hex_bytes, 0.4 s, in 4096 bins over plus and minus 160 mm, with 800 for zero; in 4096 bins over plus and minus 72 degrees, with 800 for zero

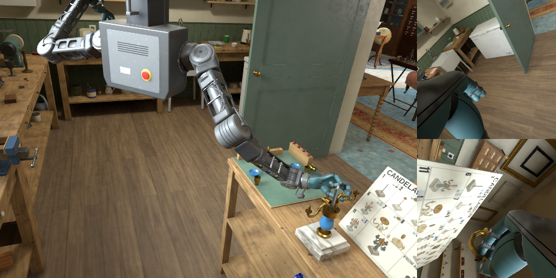R 529 663 892, 29 0 -96, 84 -49 25, 6, tips 15 36 124, 24 57 125, 6 57 125, -10 43 56. L -542 290 1817, 0 100 0, -45 0 -90, 96, tips 15 12 123, 21 -106 124, 4 -106 125, -13 -107 122. Base. Camera 861, 3 46 89, 100 -6 0

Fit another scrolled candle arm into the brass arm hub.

8237E6800800800800FFF800800800800800800800800800800800800800800800800800800000800800800800800800800800800800800800800800800
